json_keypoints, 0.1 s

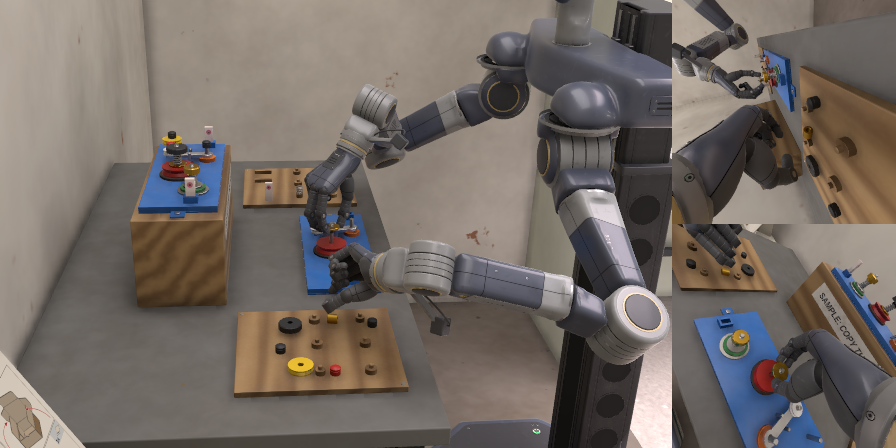R 459 16 60, 0 0 -100, 82 57 0, 24, tips 16 27 124, 24 66 125, 6 66 125, -10 42 56, -22 42 50. L 492 284 49, 82 -21 -53, 25 97 1, 17, tips 17 -24 106, 17 -68 108, 6 -43 74, -10 -40 66, -22 -39 59. Base. Camera 587 1461 693, -9 -91 -40, -100 9 2
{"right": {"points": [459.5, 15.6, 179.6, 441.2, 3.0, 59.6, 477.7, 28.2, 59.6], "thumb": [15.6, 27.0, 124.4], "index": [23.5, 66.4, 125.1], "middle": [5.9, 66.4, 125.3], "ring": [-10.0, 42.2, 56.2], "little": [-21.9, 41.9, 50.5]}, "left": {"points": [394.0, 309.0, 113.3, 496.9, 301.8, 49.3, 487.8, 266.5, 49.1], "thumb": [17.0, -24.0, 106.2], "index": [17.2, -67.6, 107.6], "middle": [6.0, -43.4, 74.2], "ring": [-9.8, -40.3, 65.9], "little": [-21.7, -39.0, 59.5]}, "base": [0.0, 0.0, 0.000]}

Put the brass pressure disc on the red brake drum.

{"right": {"points": [459.7, 15.8, 162.4, 447.7, 7.4, 42.3, 472.0, 24.2, 42.4], "thumb": [16.3, 39.1, 121.4], "index": [22.5, 59.9, 123.5], "middle": [5.9, 60.2, 123.3], "ring": [-10.5, 41.6, 56.9], "little": [-21.3, 41.5, 50.7]}, "left": {"points": [394.0, 308.9, 113.4, 496.8, 301.4, 49.4, 487.9, 266.7, 49.2], "thumb": [17.0, -25.8, 105.8], "index": [17.2, -68.4, 107.5], "middle": [6.0, -43.4, 74.0], "ring": [-9.8, -40.3, 65.0], "little": [-21.5, -39.0, 59.6]}, "base": [0.0, 0.1, 0.000]}
